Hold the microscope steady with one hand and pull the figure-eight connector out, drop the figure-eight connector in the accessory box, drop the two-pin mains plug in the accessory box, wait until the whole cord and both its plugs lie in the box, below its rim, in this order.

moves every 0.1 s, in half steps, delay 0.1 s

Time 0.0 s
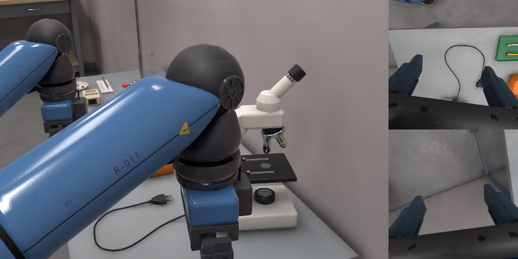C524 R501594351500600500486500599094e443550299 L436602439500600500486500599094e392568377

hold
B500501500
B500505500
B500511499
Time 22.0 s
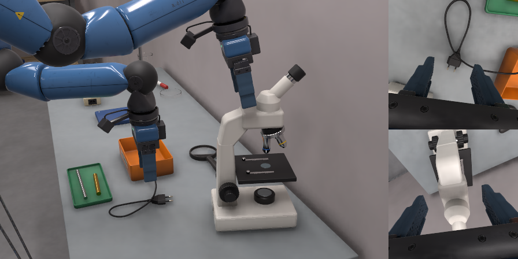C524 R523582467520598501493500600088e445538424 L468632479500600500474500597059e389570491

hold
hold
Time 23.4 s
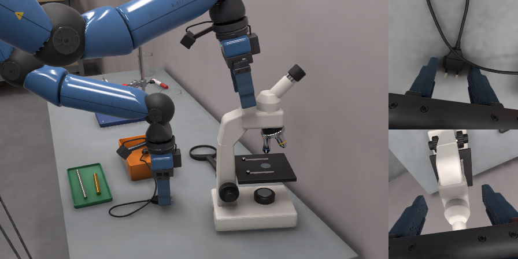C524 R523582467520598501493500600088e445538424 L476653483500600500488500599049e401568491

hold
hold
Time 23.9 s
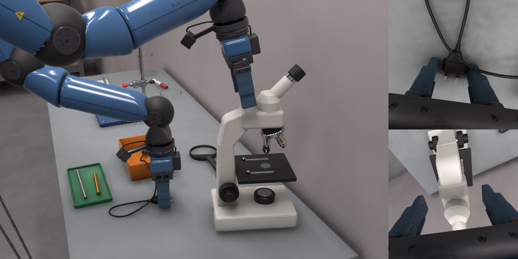C524 R523582467520598501493500600088e445538424 L476654483500600500488500599049e401568491

hold
hold
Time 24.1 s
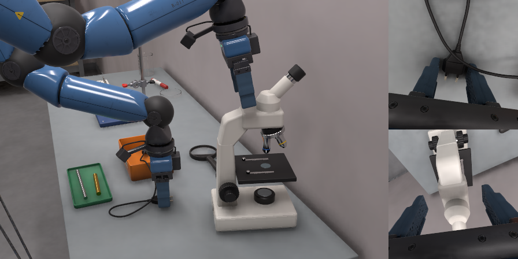C524 R523582467520598501493500600088e445538424 L476654483500600500488500599037e401568490

hold
hold
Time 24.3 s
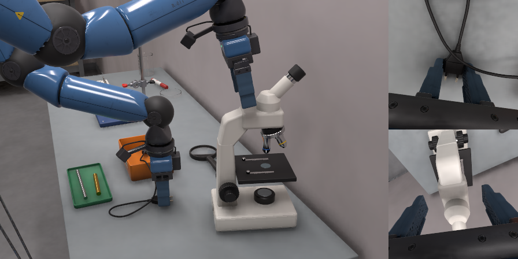C524 R523582467520598501493500600088e445538424 L476654483500600500488500599033e401568490

hold
L501474511
L500448528497502500500
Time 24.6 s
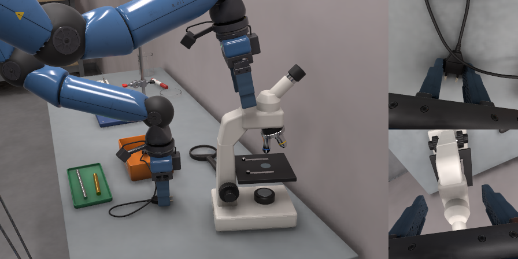C524 R523582467520598501493500600088e445538424 L476654483500600500488500599033e401568490

L496438553497506500500
L490442576500508500500
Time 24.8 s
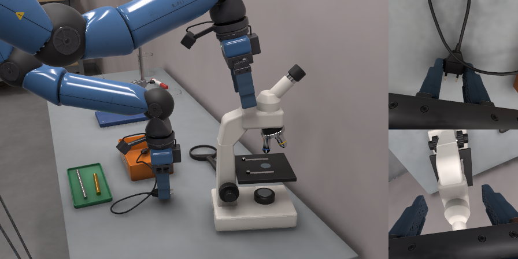C524 R523582467520598501493500600088e445538424 L476648486500600499489501599033e399568492

L485456591502512501500
L480470597502518501500
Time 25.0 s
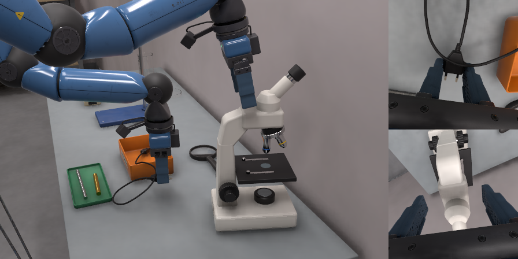C524 R523582467520598501493500600088e445538423 L475642494501600499492501600033e396569493

L478484600502522501500
L475498598502526501500
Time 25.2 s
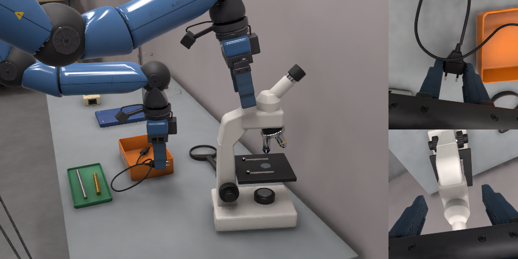C524 R523582467520598501493500600088e445538424 L473638505500600499499501600033e394569495

L476508581503530500500
L479514558501530498500
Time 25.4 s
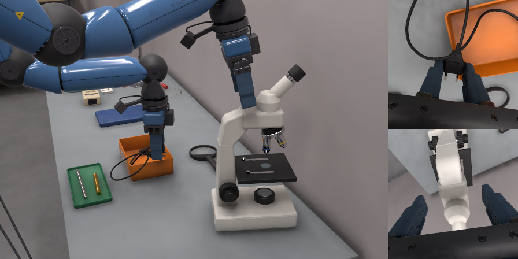C524 R523582467520598501493500600088e445538424 L470638516500600499508501600033e393569497

L485516534500528500500
L492518517502524501500
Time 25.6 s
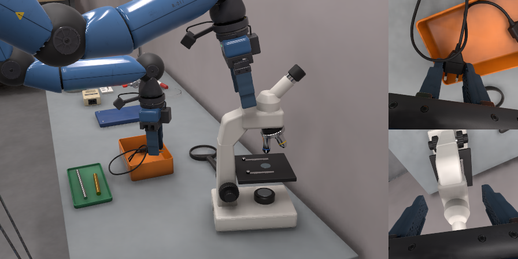C524 R523582467520598501493500600088e445538423 L468640523500600499522501598033e393569499

L496518505503522500500
L499518502500524500500
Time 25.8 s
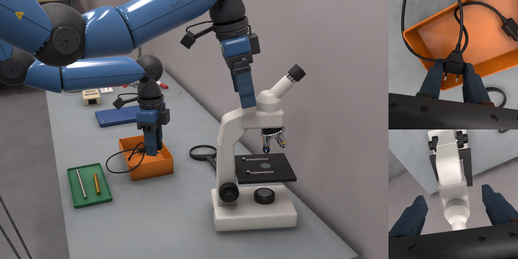C524 R523582467520598501493500600088e445538424 L467642524500600499531501595033e393569499

L498520499500524500500
L498520499500522500500
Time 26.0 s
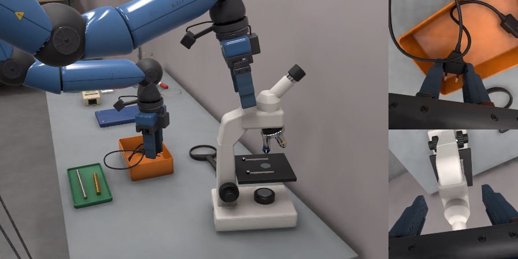C524 R523582467520598501493500600088e445538424 L467644524500600499538501593033e393569499

L498518499500522500500
L500516500501522498500
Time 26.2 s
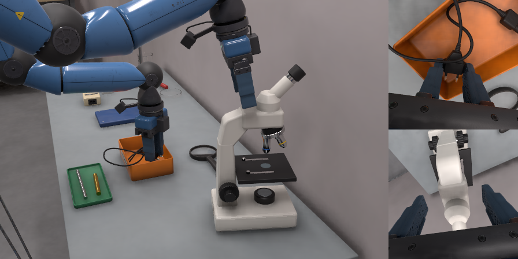C524 R523582467520598501493500600088e445538424 L467647524500600499547501588033e394569499

L500514500501522498500
L498510499500522500500
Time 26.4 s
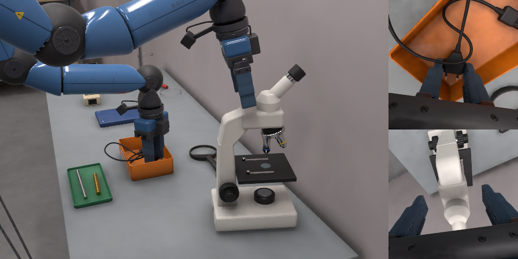C524 R523582467520598501493500600088e445538424 L467649524500600500555500584033e394569499

L498506499500524500500
L498502499500524500500
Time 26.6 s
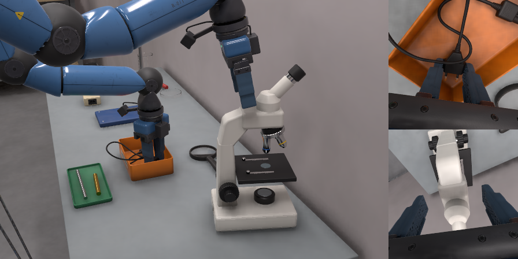C524 R523582467520598501493500600088e445538424 L467650524500600500562500579033e394569499

L500502497500522500500
L500504497500522500500
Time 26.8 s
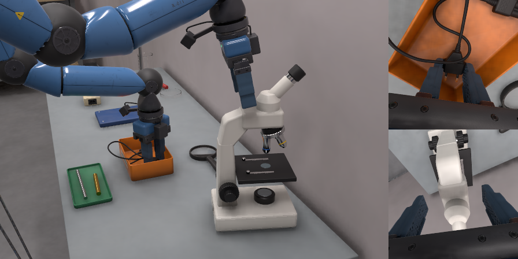C524 R523582467520598501493500600088e445538424 L467650524500600500567500574033e394569499

L500504500500522500500
L500502500500522500500
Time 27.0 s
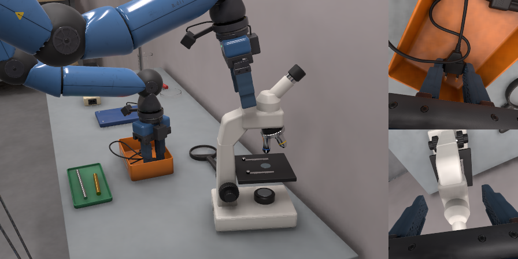C524 R523582467520598501493500600088e445538424 L467650524500600500575500566033e394569499

L500502497500522500500
L500504497500522500500
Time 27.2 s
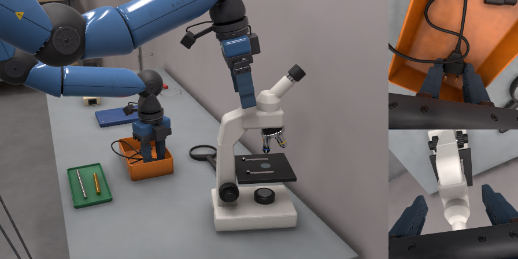C524 R523582467520598501493500600088e445538424 L467651524500600500580500560033e394569499

L498504499500520500500
L498502499498516499514
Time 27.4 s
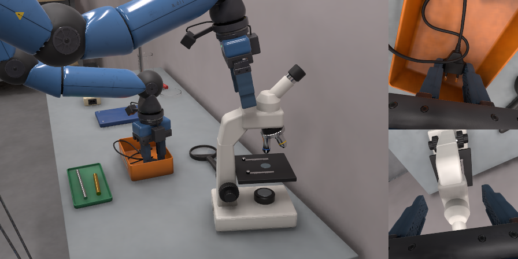C524 R523582467520598501493500600088e445538424 L467651524500600500584500555033e394569499

L498500499500508500511
L500500500500502500500
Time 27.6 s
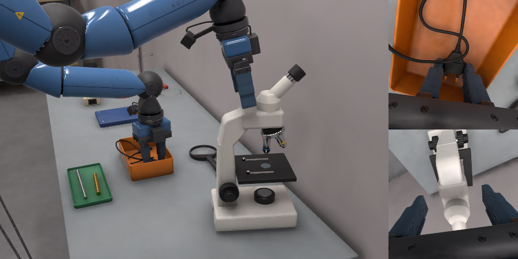C524 R523582467520598501493500600088e445538424 L467651523500600499587500549033e394569499

hold
hold
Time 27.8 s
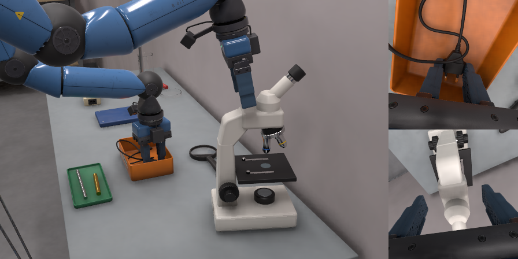C524 R523582467520598501493500600088e445538424 L467652523500600499588500548042e394569499

L500498500
L500494500
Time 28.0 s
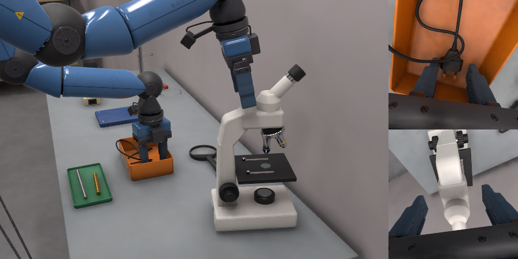C524 R523582467520598501493500600088e445538424 L467652523500600499588500548044e394569499

L500472500
L496446499500500500526
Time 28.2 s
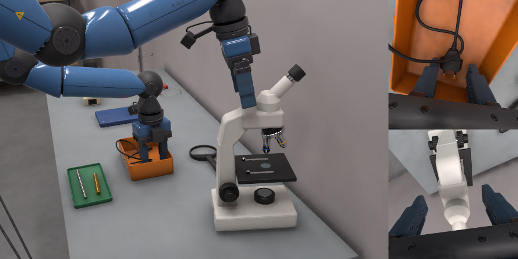C524 R523582467520598501493500600088e445538424 L467651523500600499588500548044e394569499

L488424496500496500500
L472416490500488500500
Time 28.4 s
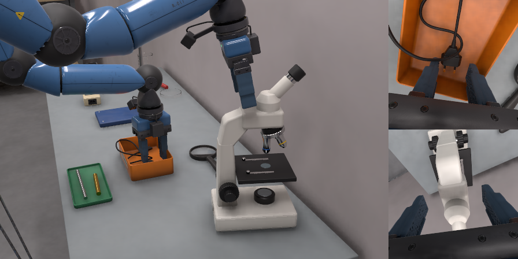C524 R523582467520598501493500600088e445538424 L467645523500600499588500548044e392570499

L451424484500480500500
L436436477499474502500
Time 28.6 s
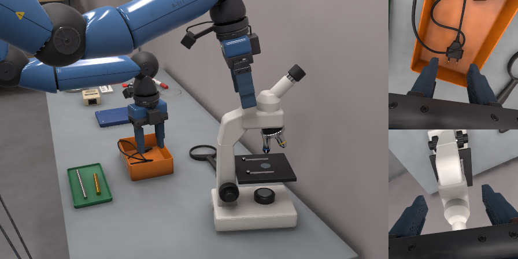C524 R523582467520598501493500600088e445538424 L463634522501600500584500554061e385571496

R498498499500498500500 L436446477499472502500
L444454480499476502500
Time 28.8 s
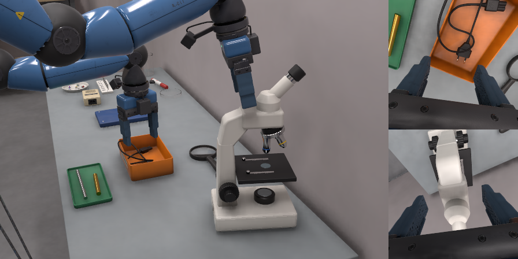C524 R523582467520598501493500600088e445538424 L457629520501600499580500560070e381571495

R500500500 L456464485500482503500
L468474489502486501500
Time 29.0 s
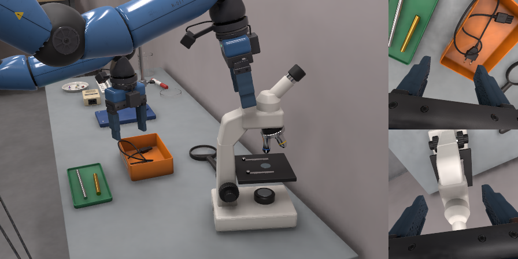C524 R523582467520598502493500600088e445538423 L450622518501600499573500568070e373571492

L482486493500492500500
hold
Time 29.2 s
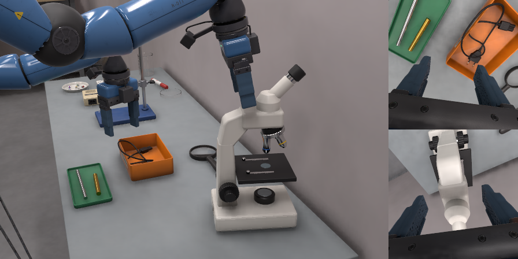C524 R523582467520598501493500600088e445538423 L447620517501600500570500571070e371571492

hold
hold
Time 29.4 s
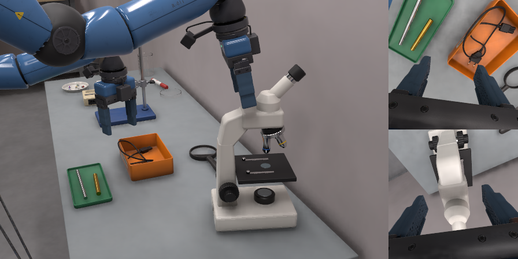C524 R523582467520598501493500600088e445538423 L447620516500600500570500572070e371571492

L494508511500508500460
L490516522500518500460
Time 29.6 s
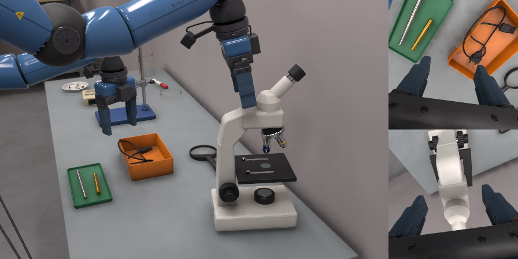C524 R523582467520598501493500600088e445538423 L446621517500600500571500570070e371571491

L486524533500526500460
L487526538500532500500
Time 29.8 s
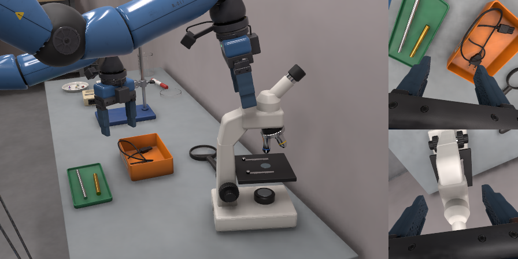C524 R523582467520598502493500600088e445538423 L445622520500600499576500565067e371571491

R500500500 L484528541502532501466
L484530541502532501500
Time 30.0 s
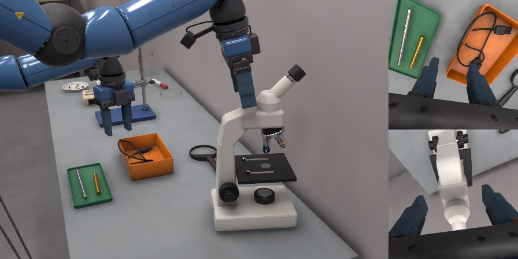C524 R523582467520598502493500600088e445538423 L444625524500600499584500555039e371571491

L485530537500530500500
L488532531500526500500
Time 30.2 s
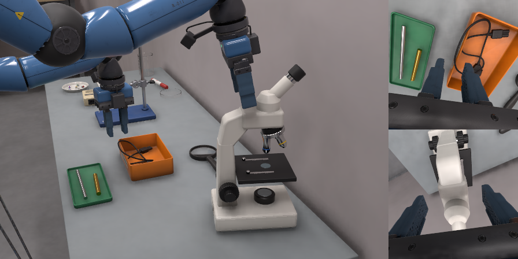C524 R523582467520598501493500600088e445538423 L442630530500600499591501542030e372571491

L494542521503516500500
L497548510503508500500
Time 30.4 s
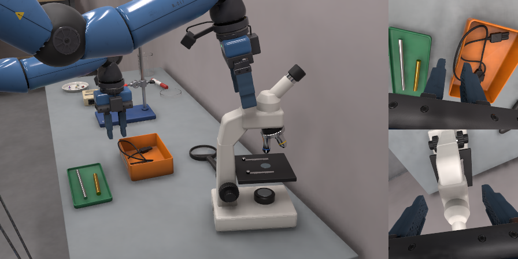C524 R523582467520598502493500600088e445538423 L441633532499600499593501536026e373571491

L497542503
L500530500
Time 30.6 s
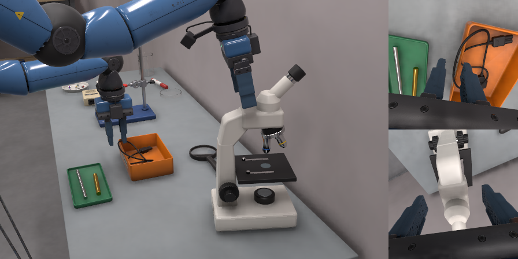C524 R523582467520598501493500600088e445538423 L441639533499600500594501534026e373571492

L500516500
hold
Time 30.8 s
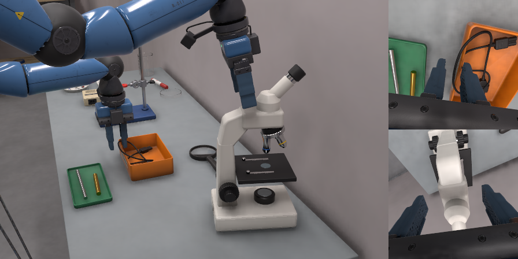C524 R523582467520598501493500600088e445538423 L441642533499600500594501534026e373571492

hold
L498498499500500500474
hold
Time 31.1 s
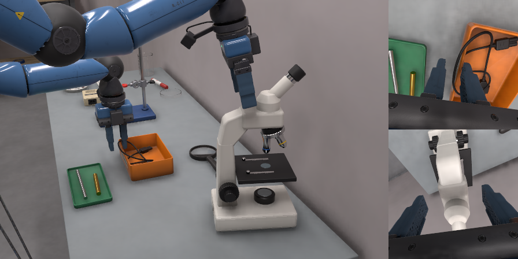C524 R523582467520598501493500600088e445538423 L441642533500600500594500534026e373571492

L500500500
hold
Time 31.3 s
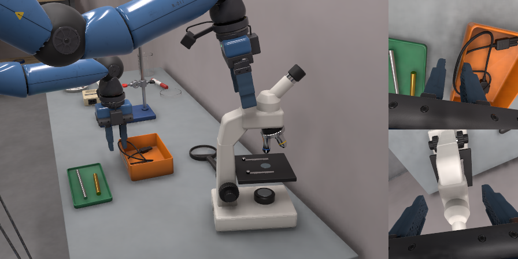C524 R523582467520598501493500600088e445538423 L440642533499600500594501534018e373571492

hold
hold
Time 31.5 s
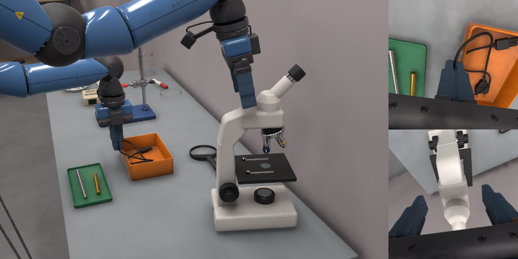C524 R523582467520598501493500600088e445538423 L441642533499600500594501534002e373571492

hold
hold
L515492507500498500500
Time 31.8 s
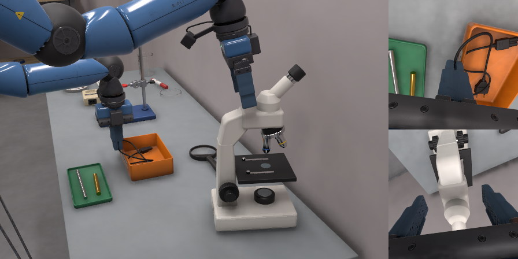C524 R523582467520598501493500600088e445538423 L441642533499600500594501534002e373571492

L533486514500496500500
L539492519500490500500
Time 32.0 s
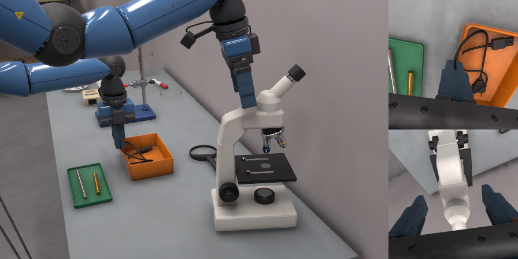C524 R523582467520598502493500600088e445538423 L444640534500600500593500536002e376571493

L536506519500486500500
L527526514501490498500
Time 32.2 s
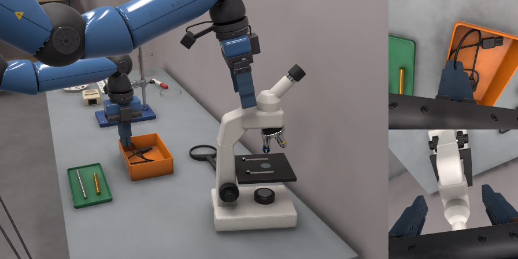C524 R523582467520598502493500600088e445538423 L447640536500600500592500540002e378571495

L517544508501494498500
L507552503
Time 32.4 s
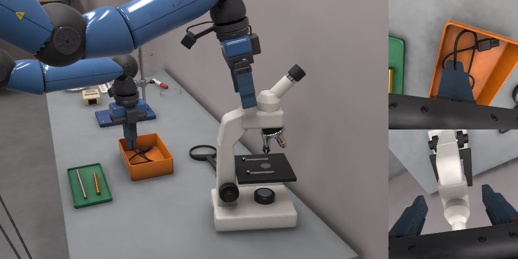C524 R524582467520598501493500600088e445538423 L450644537500600500591500542002e382571497

L502546501500496500500
L500528500500482500500
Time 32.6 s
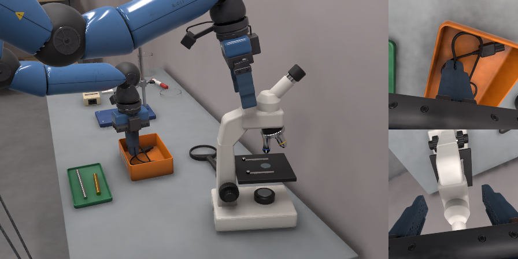C524 R523582467520598501493500600088e445538423 L450651537499600500590501544002e384571498

L500508500500464500500
L500498500500442500500
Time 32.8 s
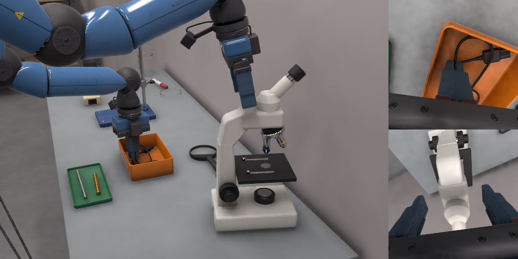C524 R523582467520598501493500600088e445538423 L451652537500600500585500552002e385571498

L500498500500426500500
L500500500500418500500
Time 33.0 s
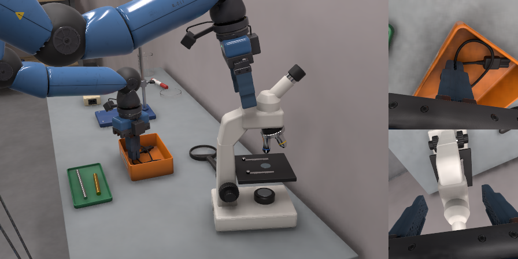C524 R523582467520598501493500600088e445538423 L451652537500600500570500571002e385571498

L500500500500418500500
L500498500500418500500
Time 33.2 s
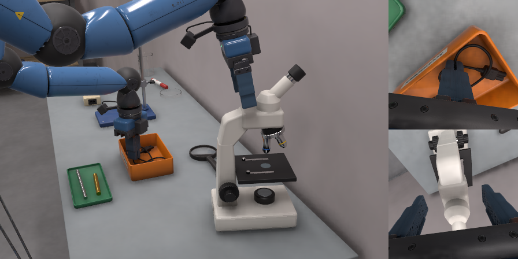C524 R523582467520598501493500600088e445538423 L451652537500600500545500590002e385571499

L500498500500418500500
L498500499500416500500
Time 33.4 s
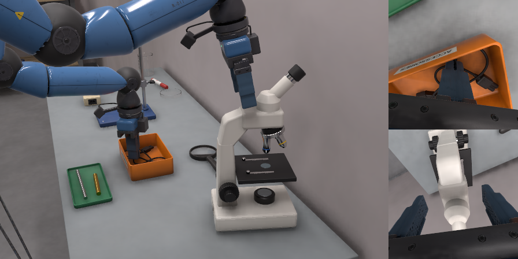C524 R523582467520598501493500600088e445538423 L451652537500600500515500599002e385571499

L498500499500416500500
L500500500501418498500
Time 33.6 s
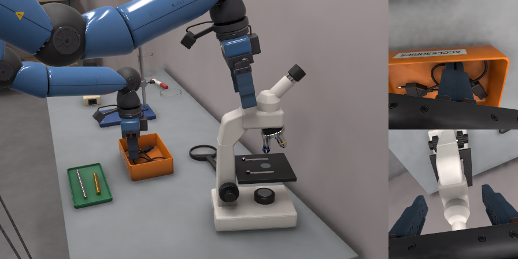C524 R523582467520598501493500600088e445538423 L451652537499600500483500599002e385571499

L500500500500420500500
L498498499500434500500
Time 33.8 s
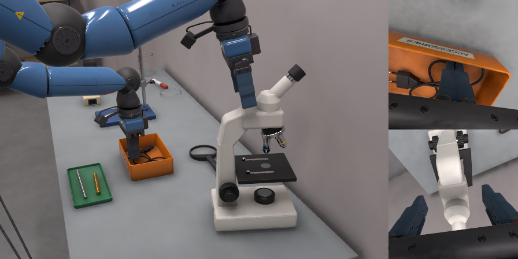C524 R523582467520598501493500600088e445538423 L451652537500600500454500589002e385571498

L499498502500458500500
L500500500500498500500
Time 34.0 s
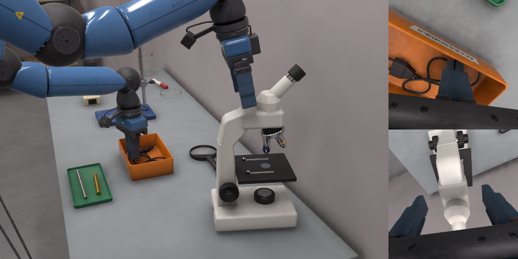C524 R523582467520598501493500600088e445538423 L451652537500600500435500576002e385571498

L500500500500534500500
L500500500500550500500
